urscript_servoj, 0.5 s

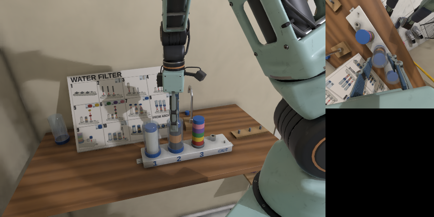R joints -38 27 -59 122 32 48 99, 416 -77 1009, 1 1 -100, -65 76 0, 55. Torso joints 414. Base. Camera 0 335 1367, 67 -58 -47, -68 -74 -5
servoj([-0.6636, 0.4690, -1.0269, 2.1252, 0.5602, 0.8389, 1.7309])
rq_move(154)
set_torso([0.414])
set_base([0.000, 0.000, 0.0000])

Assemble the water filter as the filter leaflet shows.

servoj([-0.7596, 0.5571, -1.1667, 2.1281, 0.6810, 0.8923, 2.2581])
rq_move(172)
